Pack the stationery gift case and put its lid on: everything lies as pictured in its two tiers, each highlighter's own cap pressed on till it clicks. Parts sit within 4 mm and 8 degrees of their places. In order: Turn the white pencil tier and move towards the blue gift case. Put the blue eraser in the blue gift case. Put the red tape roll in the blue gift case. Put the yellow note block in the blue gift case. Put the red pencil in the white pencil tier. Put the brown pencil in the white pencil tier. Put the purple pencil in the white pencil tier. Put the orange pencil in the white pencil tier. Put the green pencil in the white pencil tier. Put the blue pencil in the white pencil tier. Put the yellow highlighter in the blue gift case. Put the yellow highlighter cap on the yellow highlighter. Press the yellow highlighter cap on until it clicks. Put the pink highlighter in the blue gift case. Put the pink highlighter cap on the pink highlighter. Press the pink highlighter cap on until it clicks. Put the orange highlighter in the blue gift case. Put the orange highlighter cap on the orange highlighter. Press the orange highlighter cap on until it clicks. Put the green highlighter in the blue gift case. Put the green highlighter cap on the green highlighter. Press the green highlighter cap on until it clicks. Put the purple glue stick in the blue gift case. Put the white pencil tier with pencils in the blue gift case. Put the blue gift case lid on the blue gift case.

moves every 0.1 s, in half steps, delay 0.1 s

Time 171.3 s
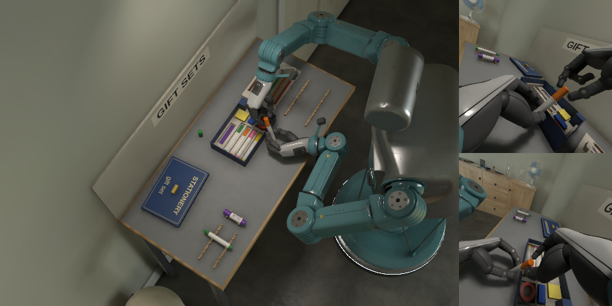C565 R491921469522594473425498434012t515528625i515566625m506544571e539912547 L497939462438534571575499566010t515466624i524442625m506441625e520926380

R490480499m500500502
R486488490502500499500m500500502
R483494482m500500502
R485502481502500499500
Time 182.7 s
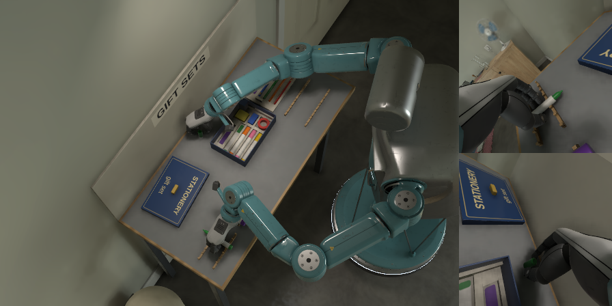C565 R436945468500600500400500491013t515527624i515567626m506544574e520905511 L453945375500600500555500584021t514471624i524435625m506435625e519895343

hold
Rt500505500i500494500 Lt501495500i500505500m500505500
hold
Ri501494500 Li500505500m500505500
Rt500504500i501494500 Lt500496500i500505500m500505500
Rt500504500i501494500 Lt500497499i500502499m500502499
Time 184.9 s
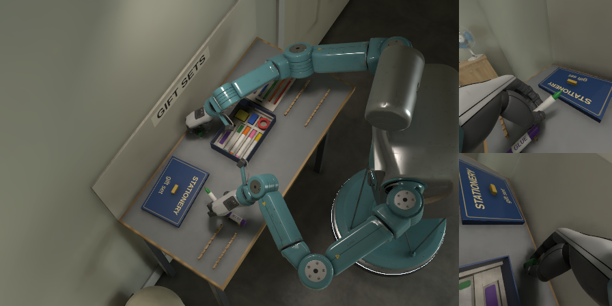C565 R436944468500600500400500491003t515533624i516557625m506544564e520905511 L452932403470588538579500561010t515465624i523440625m506440625e523897337

R503440498499500498500 L495506602549536527500e513550501
R508424490494498499500 L495512602552536523500e509554511
R521412477484494498500e496464515 L494518600550534522500e508562523
R533414466474492498500 L495522587545530518500
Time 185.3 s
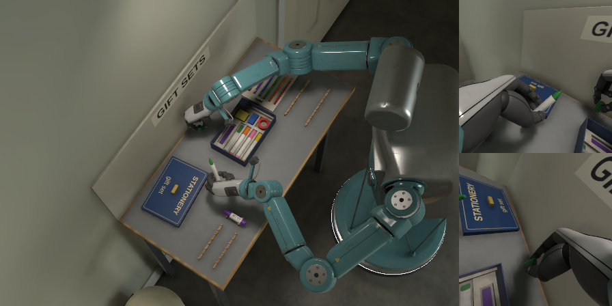C565 R437930466500600497400500490002t515533624i516557625m506544564e518898513 L452932429471558576593500536010t515465624i523440625m506440625e526911339

R544426454466490496500 L496524570537526512500
R546448453467488493500 L497524545526518507500
R539468457470490494500 L497520524514508503500
R528484470478494496500 L498514508506502501500
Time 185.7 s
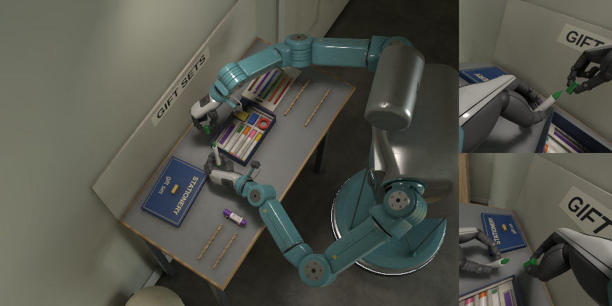C565 R446916456505597475402500483002t515533624i516557625m506544564e519899517 L451936442481536591598501520010t515465624i523440625m506440625e527920345

R515492483488496496500
R507498493494498499500
hold
hold
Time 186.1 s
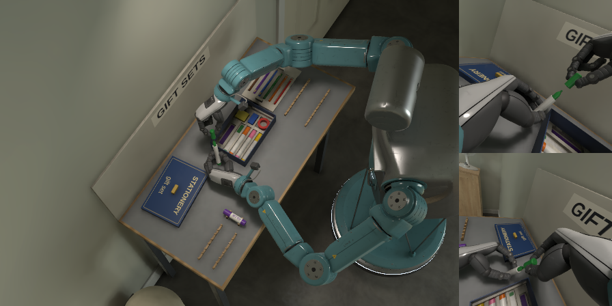C565 R449914453507594467402500480002t515533624i516557625m506544564e520900517 L451937443481535592598501520010t515465624i523440625m506440625e527921345

hold
R499510498498500501500 L500504500504502502500
R499518498496500501500 L500506500507502503500
R499522498 L500508500
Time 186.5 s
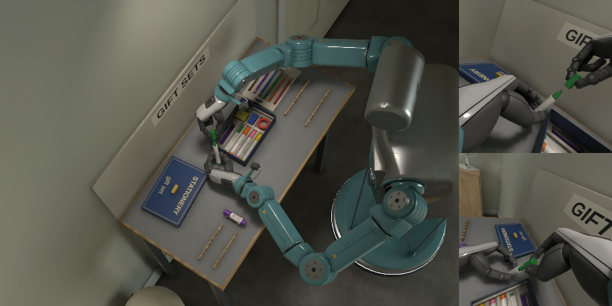C565 R449915452506594466402499480002t515533624i516557625m506544564e520902518 L451938443482533592598501519010t515465624i523440625m506440625e528923346

R499520496 L500504500501500502500
R502520492
R503524491 L500502500
R502524492
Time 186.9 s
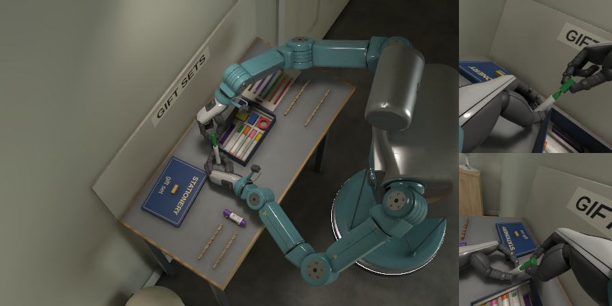C565 R449920451506593465402499481002t515533624i516557625m506544564e521905517 L451938443481532593598502519010t515465624i523440625m506440625e528924346

R500520493
R501514494
R501510497
R500506500 Lt500487496i499508497
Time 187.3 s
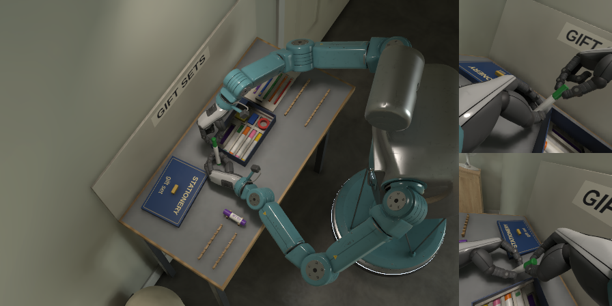C565 R450924450506593465402499480002t515533624i516557625m506544564e521906517 L451938443481532593598502519010t515465624i523440625m506440625e528924346

hold
hold
L500498500
hold
